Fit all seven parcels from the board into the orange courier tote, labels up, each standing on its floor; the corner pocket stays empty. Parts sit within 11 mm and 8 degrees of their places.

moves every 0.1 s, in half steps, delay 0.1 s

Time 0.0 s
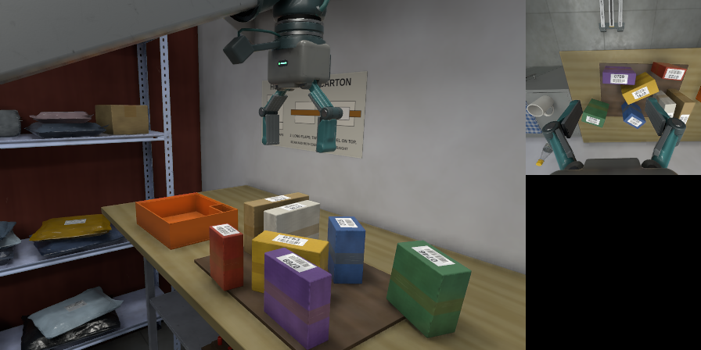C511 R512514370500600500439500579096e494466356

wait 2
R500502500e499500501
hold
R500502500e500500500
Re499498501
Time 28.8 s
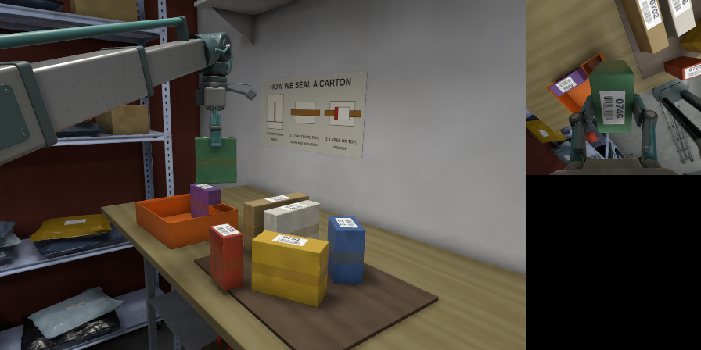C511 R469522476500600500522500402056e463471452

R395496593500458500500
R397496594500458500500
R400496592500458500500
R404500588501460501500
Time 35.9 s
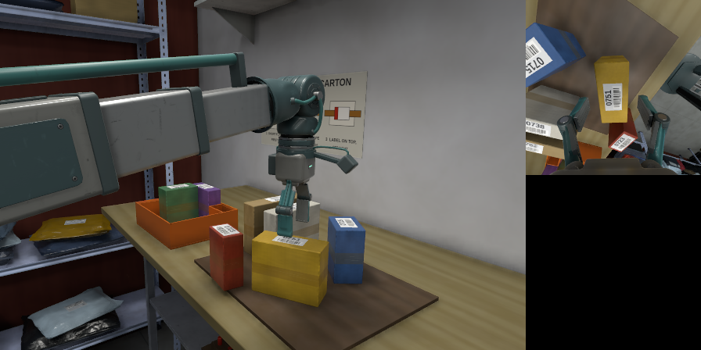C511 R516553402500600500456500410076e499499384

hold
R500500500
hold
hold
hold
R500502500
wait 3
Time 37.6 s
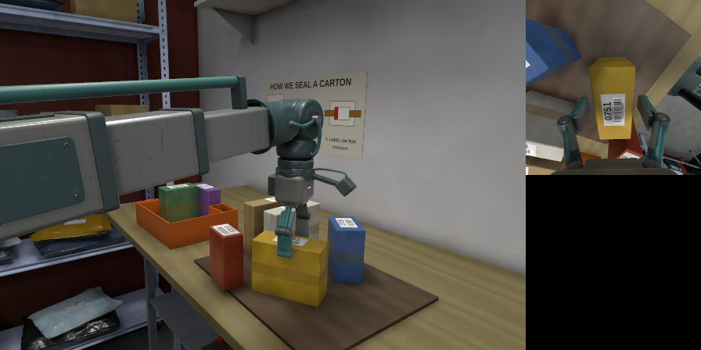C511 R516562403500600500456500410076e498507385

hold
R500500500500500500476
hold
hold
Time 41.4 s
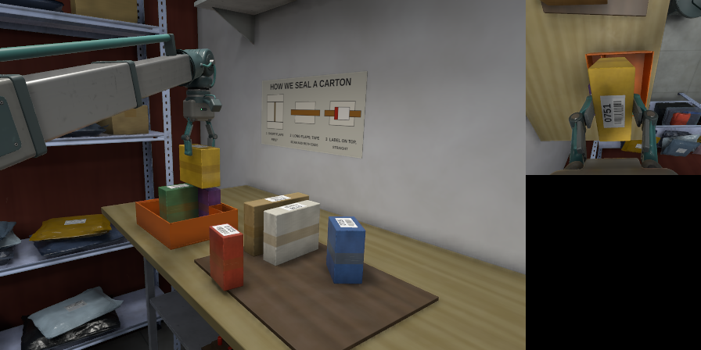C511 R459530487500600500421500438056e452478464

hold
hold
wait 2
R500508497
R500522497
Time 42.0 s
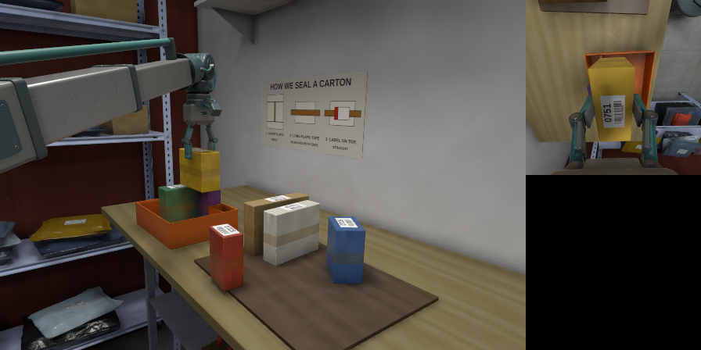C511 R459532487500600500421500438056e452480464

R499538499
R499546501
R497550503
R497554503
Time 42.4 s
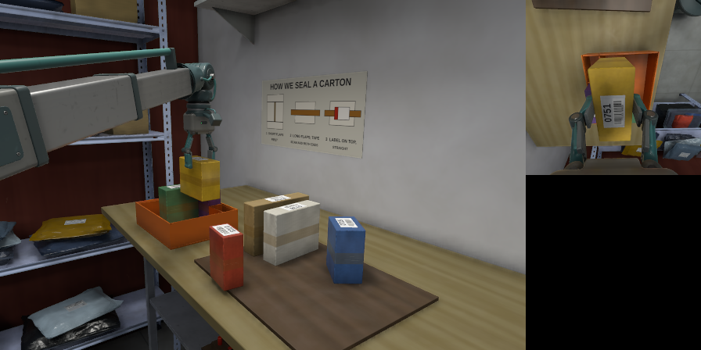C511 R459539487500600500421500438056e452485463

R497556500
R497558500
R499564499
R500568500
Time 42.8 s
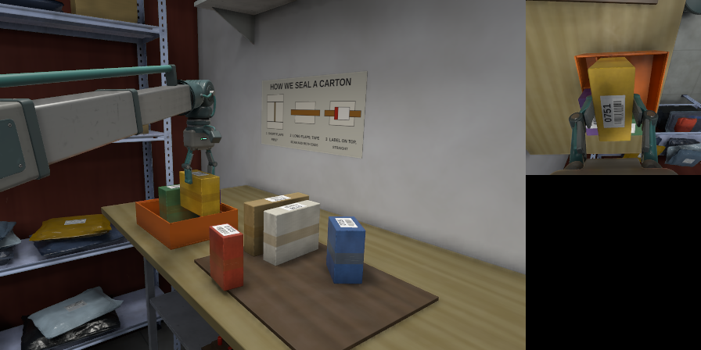C511 R458550488500600500421500438056e452495464

R501564501
R504552502
R504536502
R503524500
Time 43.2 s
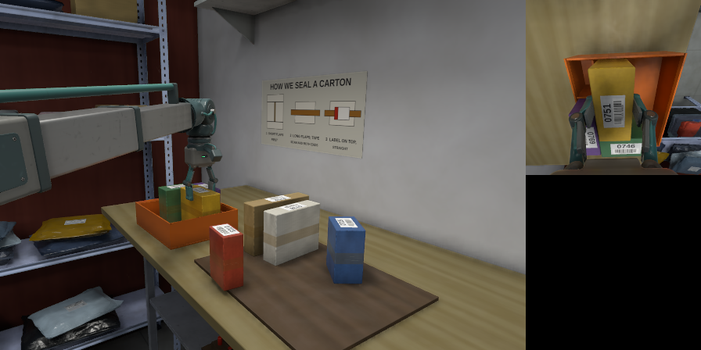C511 R458561488500600500421500438056e452505464

hold
hold
R500498500
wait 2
R500502500501500499511
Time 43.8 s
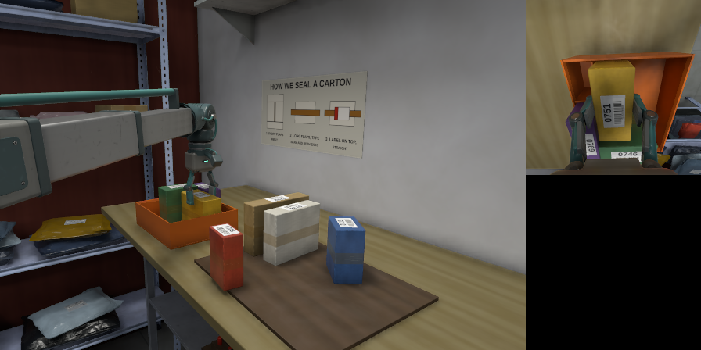C511 R459564488500600500421500438056e452508464

hold
hold
hold
R500490500
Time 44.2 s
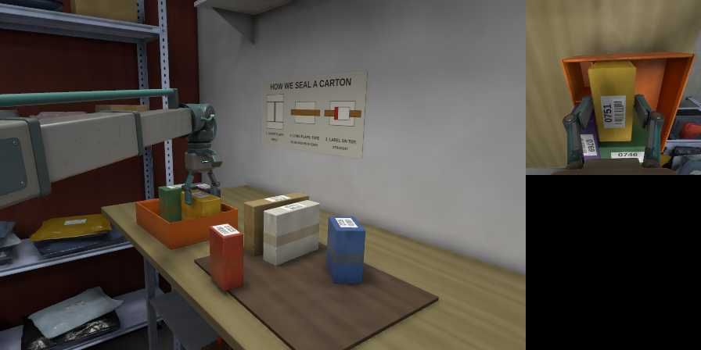C511 R459564488501600501421501438067e452508464

R500472500
R500440500500500500509
R501406499
R517394486499504501500
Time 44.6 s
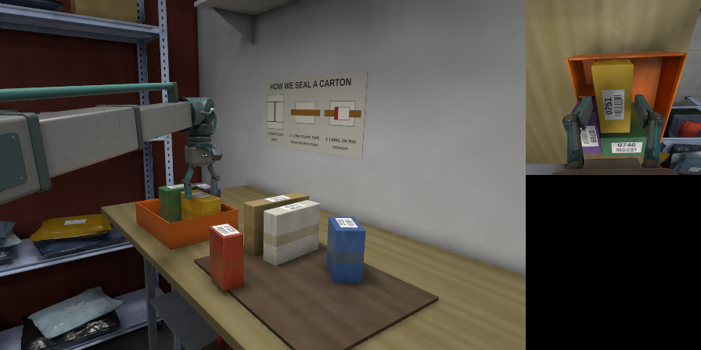C511 R459558488501600501421501438071e452505464

R545410463499510501500
R575442440500516500500
R596470424500520500500
R604490418500524500500
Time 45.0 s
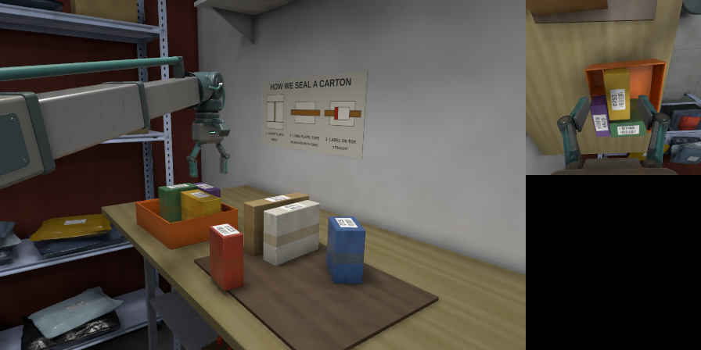C511 R467543481500600500418500443076e458491459

R609498417500524500500
R609500417500524500500
R610500416499524499500
R609500414499526499500
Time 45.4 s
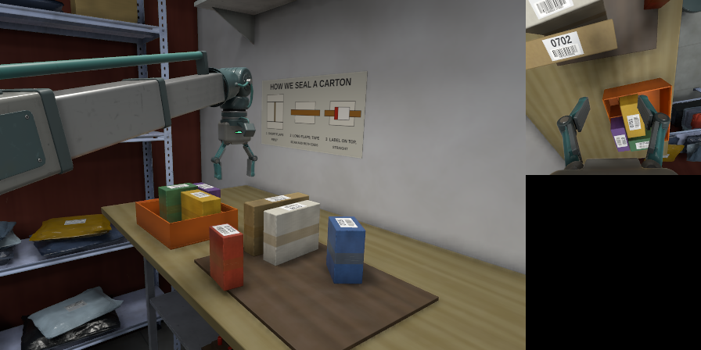C511 R486542467500600501410500456076e474490446

R609500414499526499500
R609500414500524500500
R609500417500524500500
R609500417500524500500
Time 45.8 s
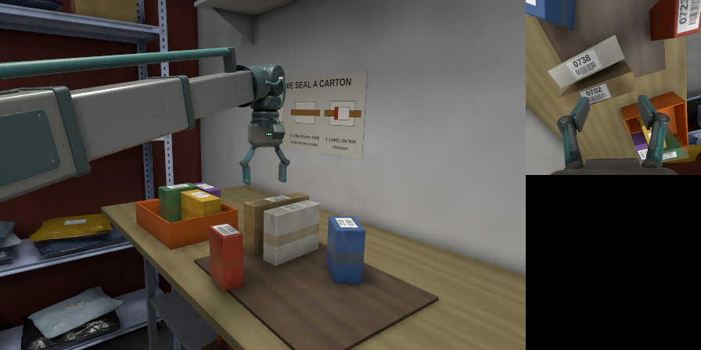C511 R505542452500600500405500470076e490490432

R609500417500526500500
R609500414499526499500
R609500414499524499500
R607500416499524499500
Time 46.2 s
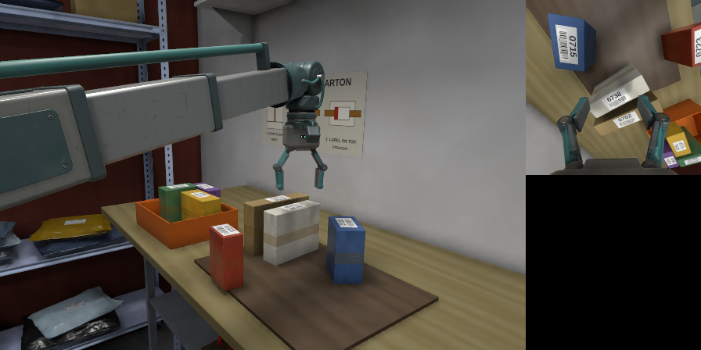C511 R524542437500600500401500485076e507490419

R606502420500524500500
R588514433500520500500
R562530452500514500500
R533542474
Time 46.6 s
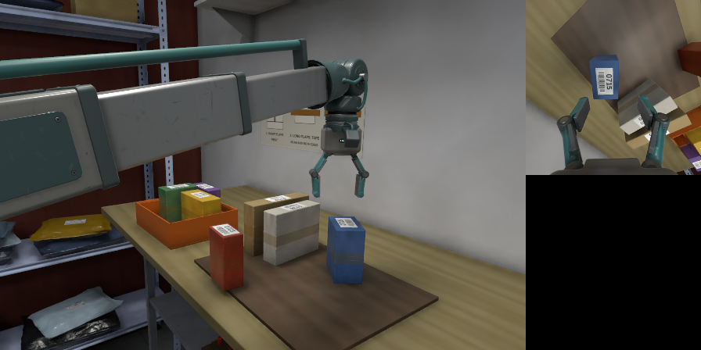C511 R540543425500600500400500497076e523490407

R514546489
R504538496
R501522499
R500508500
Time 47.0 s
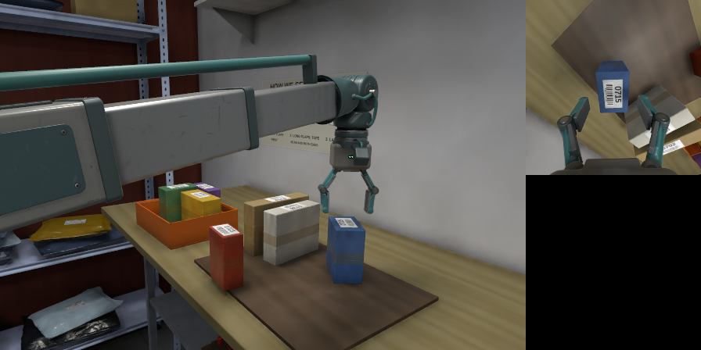C511 R544551422500600500400500500076e527497404

hold
hold
R500510500
R500522500
R500536500
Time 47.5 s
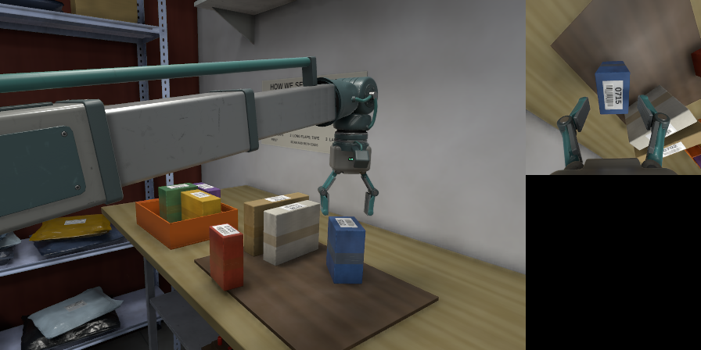C511 R544552422500600500400500500076e526498404

R500544500
R500540500
R500530500
R500518500
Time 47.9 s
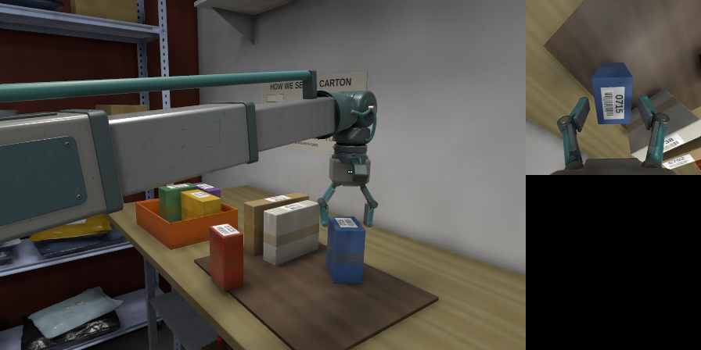C511 R544558422500600500400500500076e526504404

hold
R500502500
R500500500500502500476
hold
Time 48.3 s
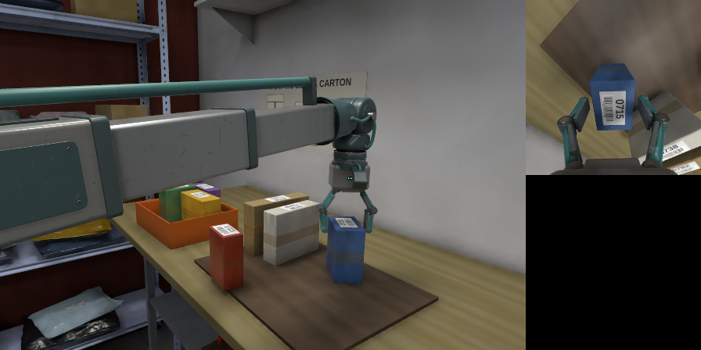C511 R544561422500600500400500500076e526506404

hold
hold
hold
hold
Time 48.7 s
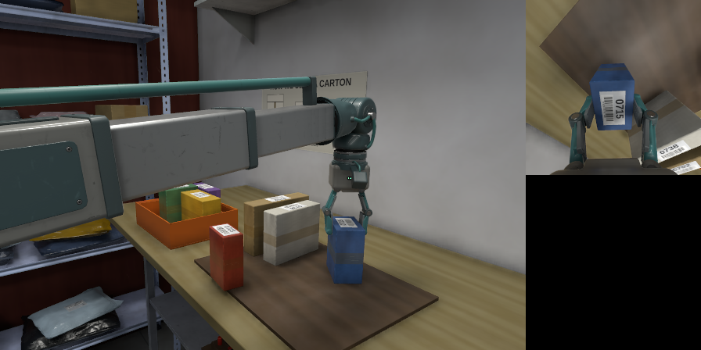C511 R544561422500600500400500501056e526506404

R500496500
R500480500
R500456500
R500418500
R500384500
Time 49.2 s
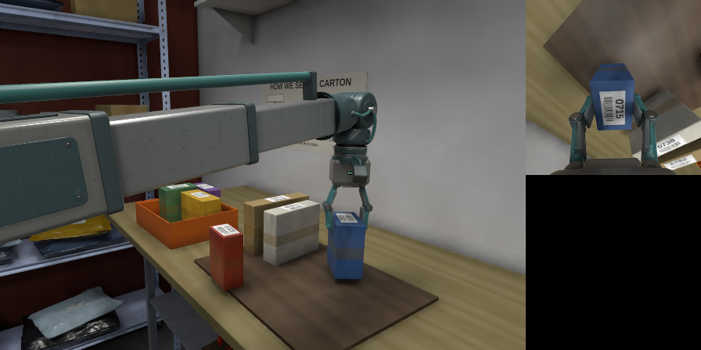C511 R544557422500600500400500501056e526503404

R500364500
R494360503
R473374512500506500500
R445394527500514500500
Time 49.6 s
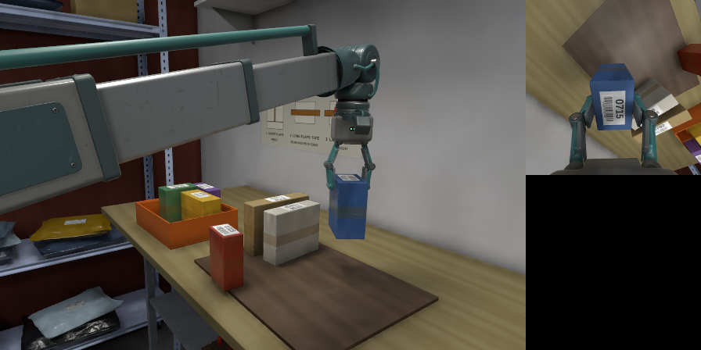C511 R544534422500600500400500501056e527485405

R412430544500522500500
R391464556500528500500
R379488561500532500500
R375498563500534500500
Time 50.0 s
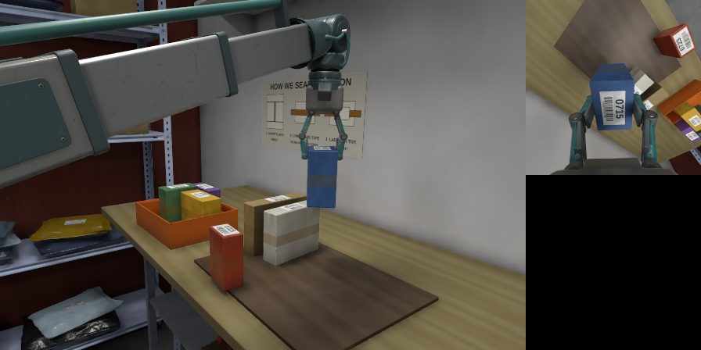C511 R529523430500600500401500515056e515473410

R375498563500534500500
R375498563501534501500
R375498563501532501500
R375498563501532501500
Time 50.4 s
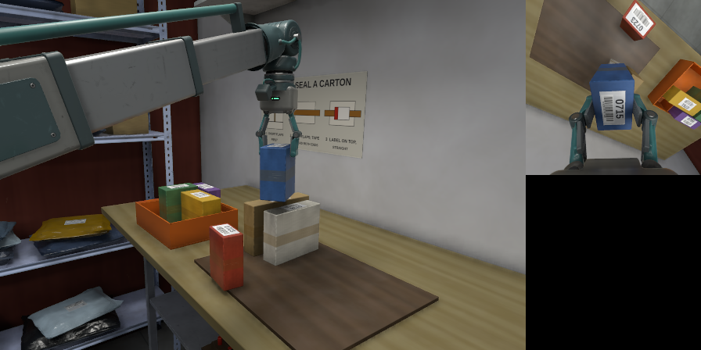C511 R507523441501600500406500535056e496473420

R375498563500532500500
R376496561500534500500
R376496561500534500500
R376496561501534501500
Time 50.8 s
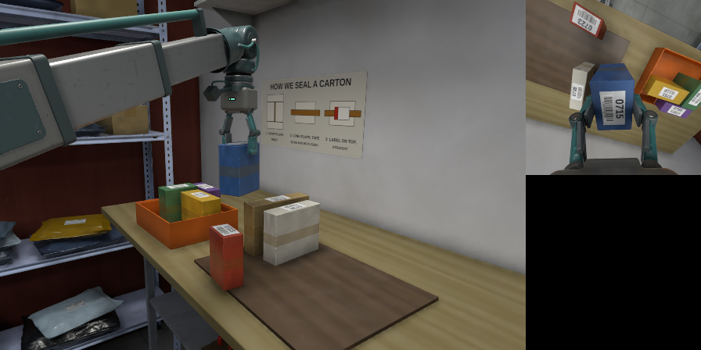C511 R488523450501600500414501551056e477473429

R375498563501532501500
R375498563500532503500
R376498561499532501500
R384500557500532500500
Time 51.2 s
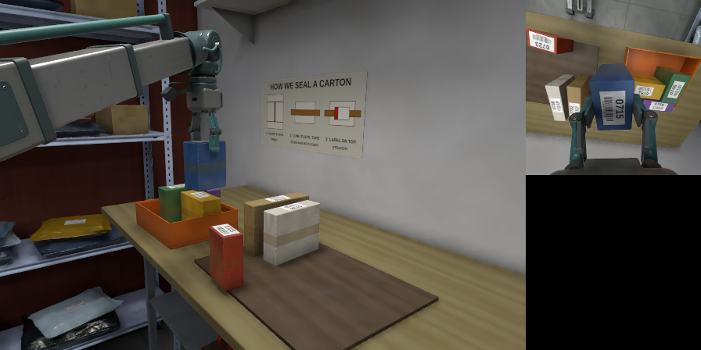C511 R464523463500600500427500569056e458473439

R408514545500524500500
R438530531501516501500
R470540515501508501500
R489540505
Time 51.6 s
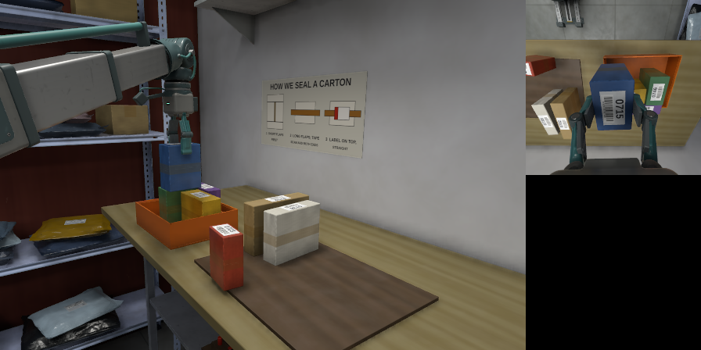C511 R448527470500600500437500578056e443475447

R499528501
hold
hold
hold
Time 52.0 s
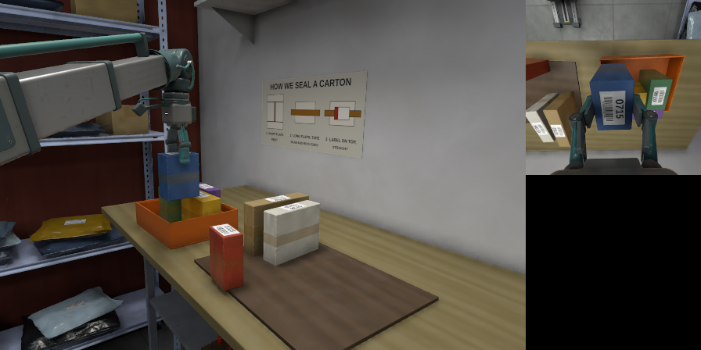C511 R448532471500600500438500579056e442481447

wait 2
R501510499
R501526499
R503544500499502499500
R501554501
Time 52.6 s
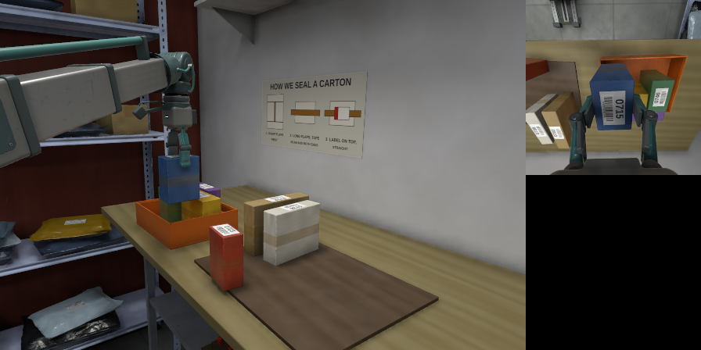C511 R448534471500600500438500578056e442482447

R501560501
R501562501
R501570501
R501576499
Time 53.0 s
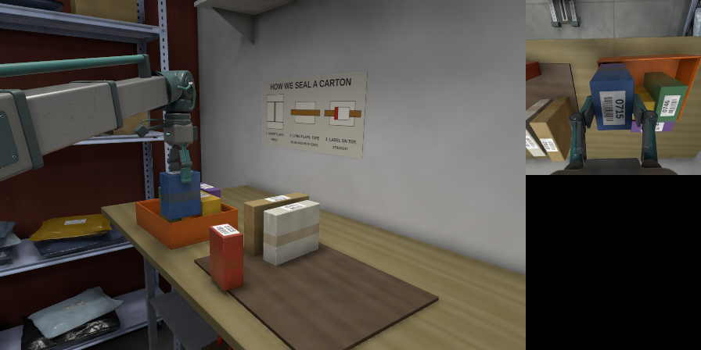C511 R448546471501600500439501579056e442491447

R500572497
R502560496
R502544496
R503528497
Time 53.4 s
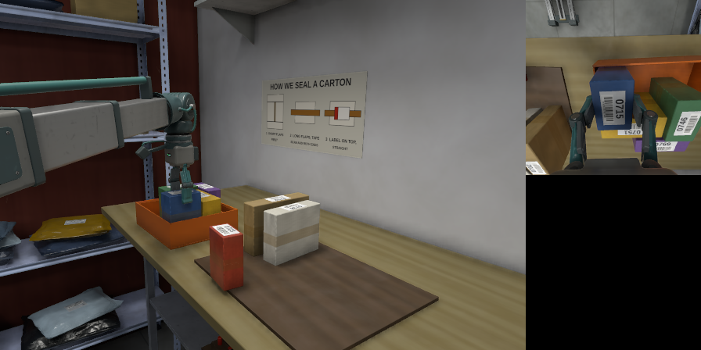C511 R448558471501600500439501579056e442503447

R501514499
hold
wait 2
R499500499500500500511
hold
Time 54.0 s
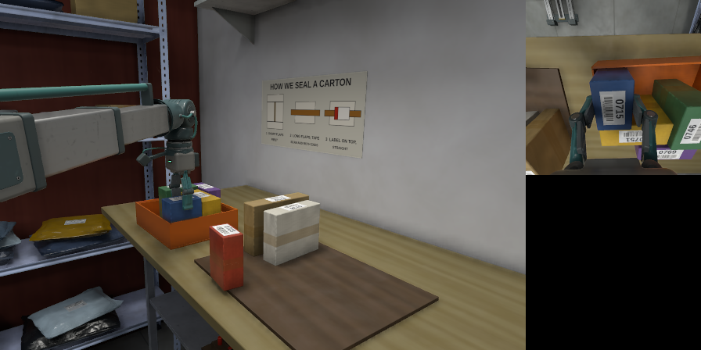C511 R449561471501600500439500579056e442506446

hold
hold
hold
hold
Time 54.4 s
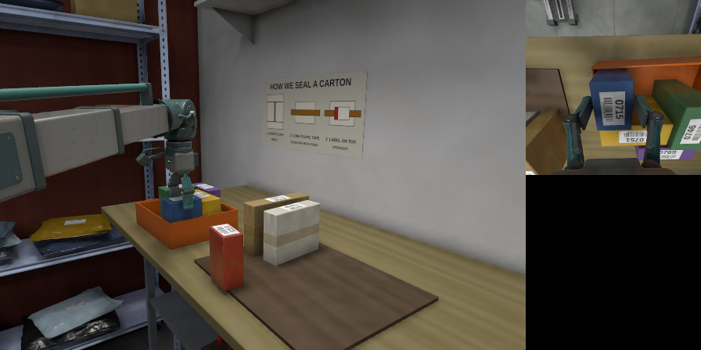C511 R449561470501600500439500579067e442506446

R500492500
R500476500
R501446499500498500494
R504414496500496500500
R512406483500488500500
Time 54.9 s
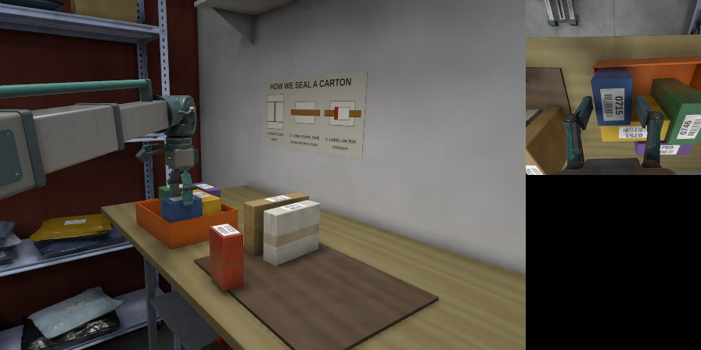C511 R449558470501600500439500579067e442503446

R522424462500474500500
R531454446500462500500
R536480439500456500500
R537492437500456500500
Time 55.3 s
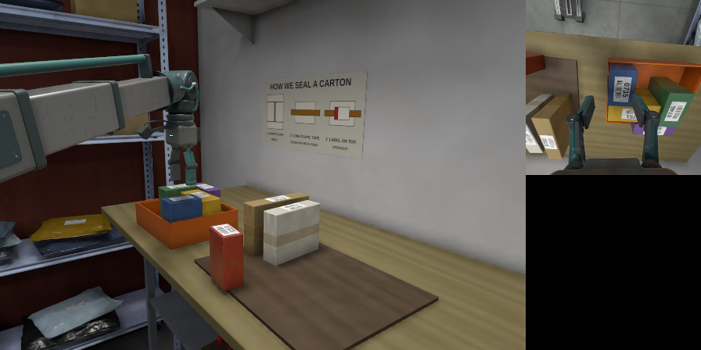C511 R451545467501600500431500573061e445491441

R537500437500456500500
R537500437500456500500
R537500437500454500500
R539500439500454500500
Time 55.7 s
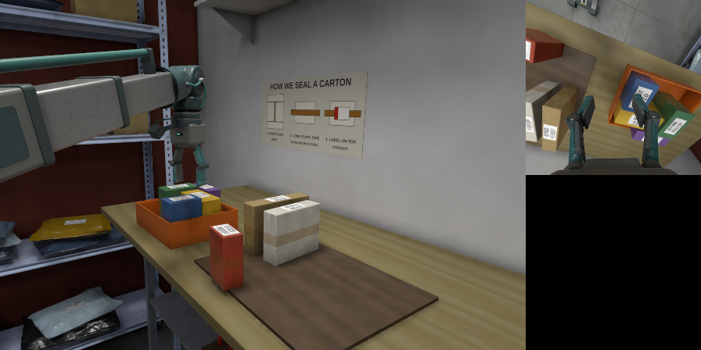C511 R458543454500600501413500549061e451491431

R539500439500454500500
R540500438499456499500
R539500436499456499500
R539500436499456499500
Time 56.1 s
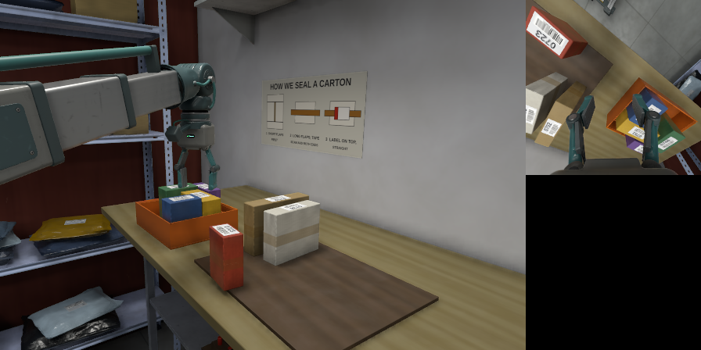C511 R465543444500600501403500523061e456491420

R537500437500454500500
R537500437500454500500
R537500437500454500500
R537500437499456499500
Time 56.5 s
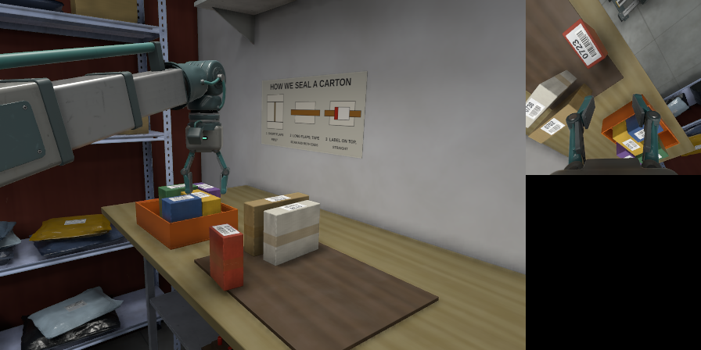C511 R471543434500600501400500499061e461491410

R537500437499456499500
R537502437497456500500
R536506439499456501500
R533516447500462500500
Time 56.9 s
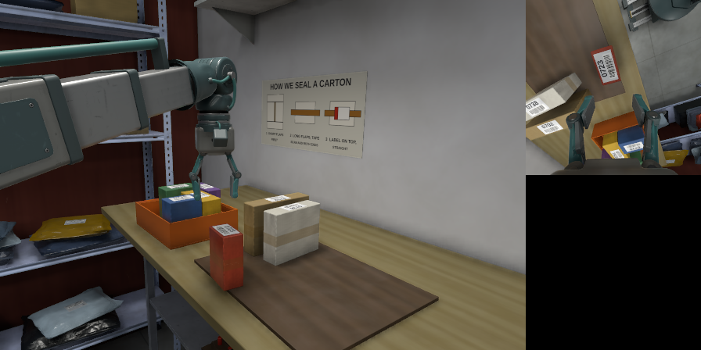C511 R478543421500600500405500469061e466491400

R524532461500472500500
R515542478500482500500
R507544490
R503534497
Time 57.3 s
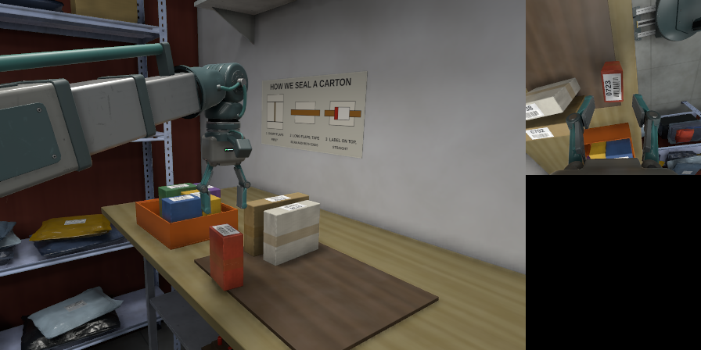C511 R483548414500600500412500452061e470495393

R501520499
hold
R500502500
hold
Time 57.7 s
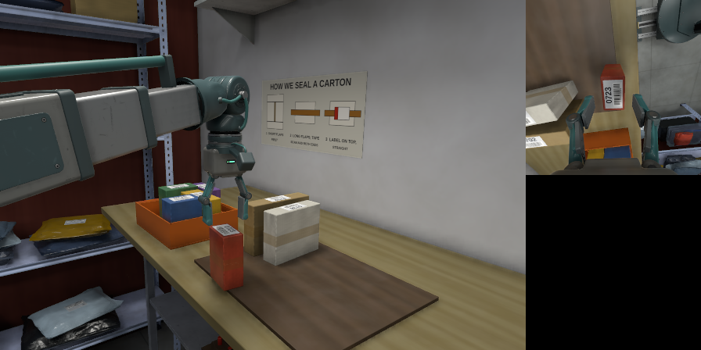C511 R483552413500600500413500450061e471499393

hold
R500512500
R500522500
R500528500
R500526500
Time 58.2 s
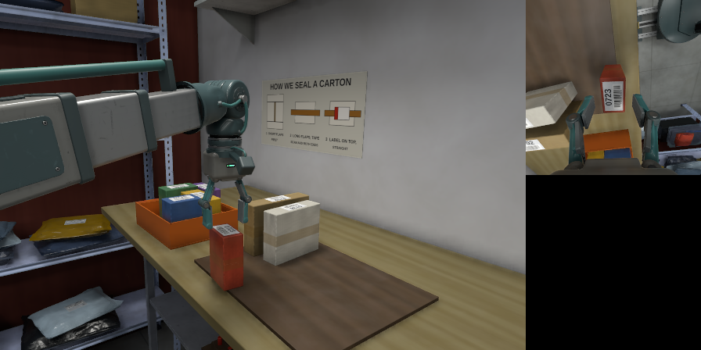C511 R483554413500600500413500450061e470501393

R500518500
hold
hold
hold
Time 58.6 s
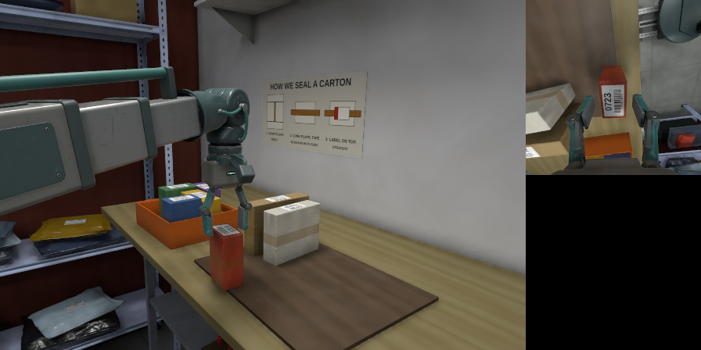C511 R483557413500600500413500451061e470504392

R500500500499500499477
hold
hold
hold
hold
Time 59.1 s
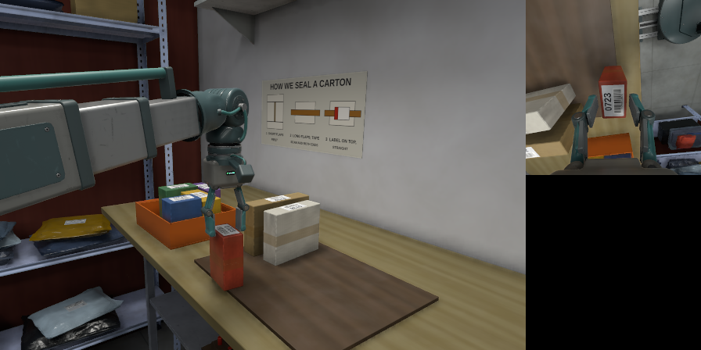C511 R483557413500600499413500450045e470504393

hold
R500490500
R500472500
R494442508
R487412524
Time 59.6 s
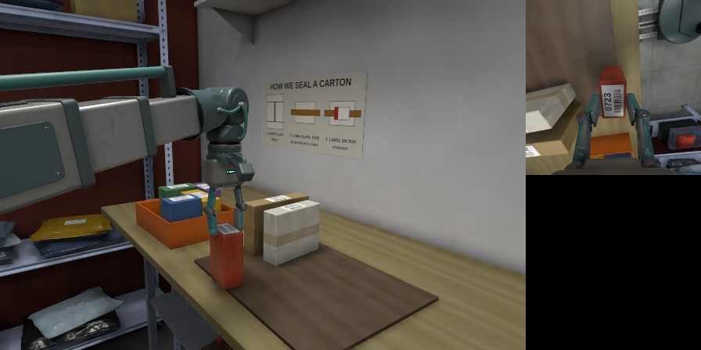C511 R483557413500600499413500450041e470502393

R475396546501498499500
R461398570500496500500
R451406585501494501500
R448414593501494501500
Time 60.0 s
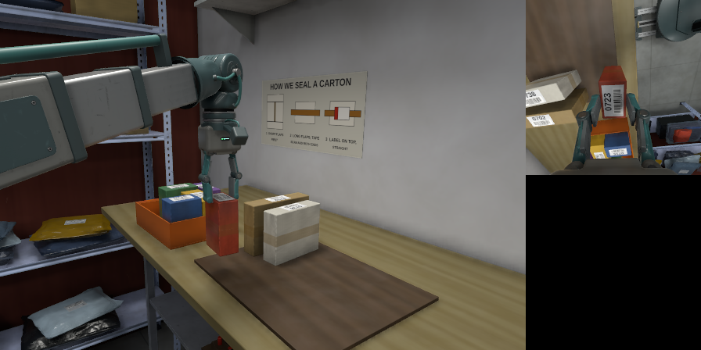C511 R480540420501600500414501450041e467489399

R446420597500494500500
R443424600500494500500
R442434604500494500500
R439444607501494501500
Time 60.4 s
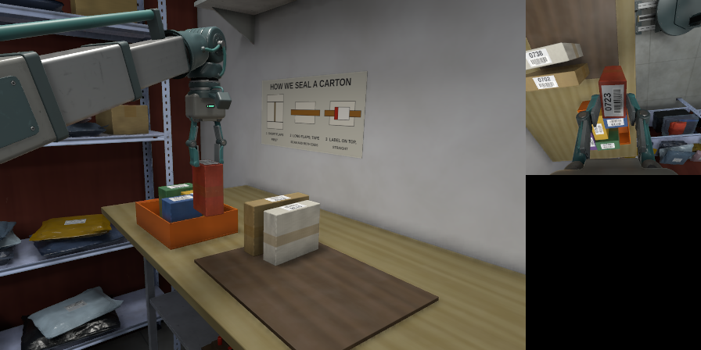C511 R472527435501600500415500447041e460476415

R437460611501494501500
R434476617500494500500
R434488620500492500500
R433494621500492500500
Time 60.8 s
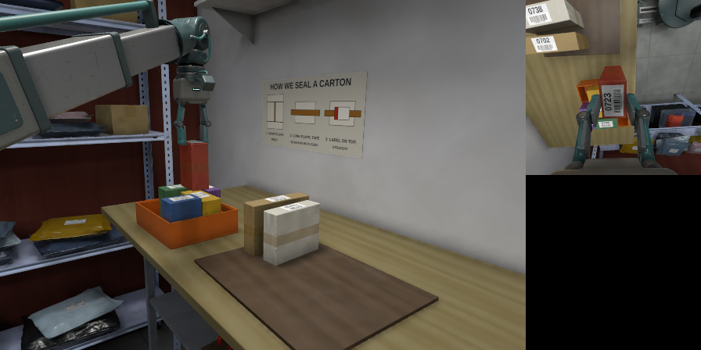C511 R459518456500600500417500444041e452469434

R433498618501492501500
R433500615501494501500
R443508597501494501500
R460524571
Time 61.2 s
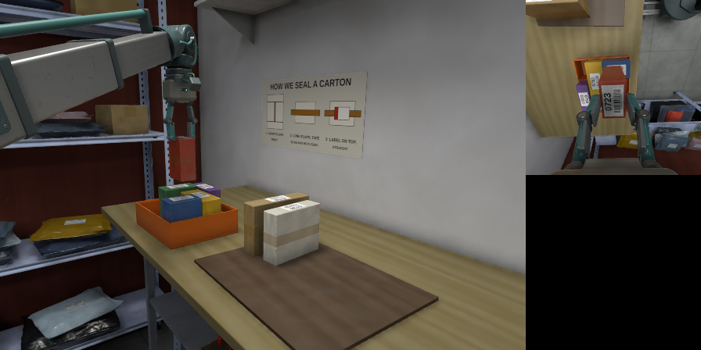C511 R448518477500600500420500440041e442468454

R478538540
R491544517
R497534506
R500520500
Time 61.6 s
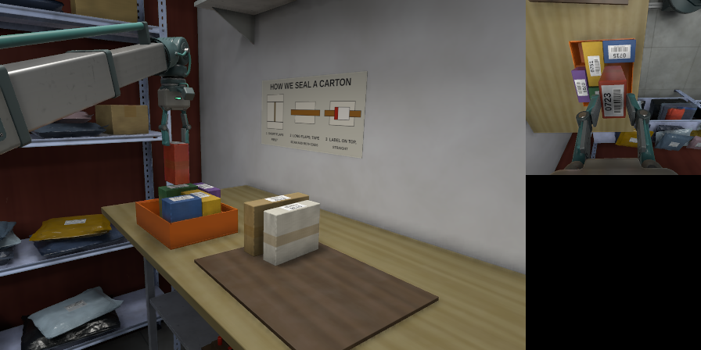C511 R443522486500600500421500438041e438473463

hold
hold
hold
R499510499499500499500
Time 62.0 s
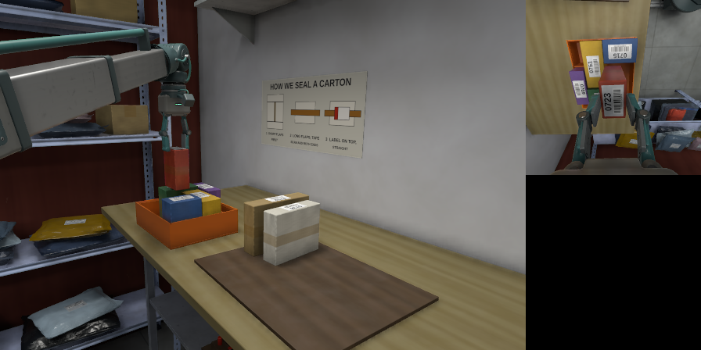C511 R442526487500600500421500438041e438475463

R497522500
R497538500
R500546500
R500552500
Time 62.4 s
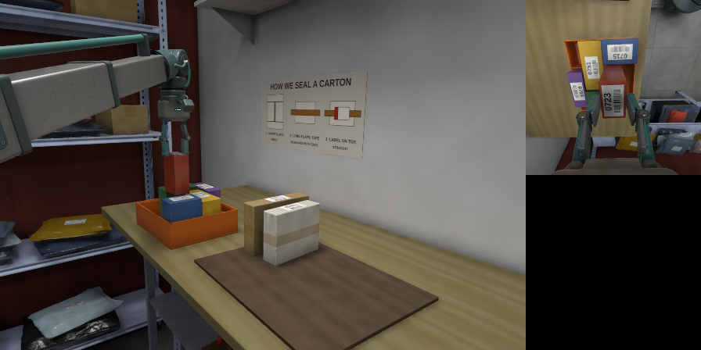C511 R442531487500600499421500438041e437478463

R500556500
R500558500
R500560500
R500568500
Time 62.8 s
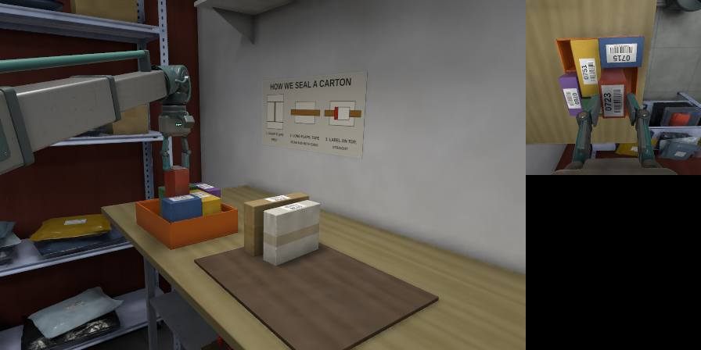C511 R442541487500600500421500438041e437487463

R500570500
R501564501
R503552500
R504538502
